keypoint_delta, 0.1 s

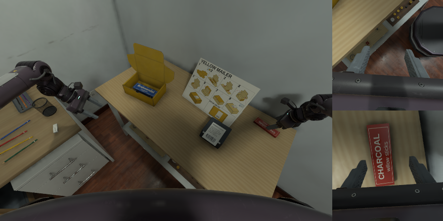R 599 663 384, -7 96 27, 78 -11 61, 77. L -346 563 399, 57 82 0, -1 0 -100, 64. Base. Head 0 54. Camera 719, 0 82 58, 100 0 0

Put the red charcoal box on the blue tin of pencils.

R497522491507499506496501495 L500500500500500500500500500 B500500500 E500500
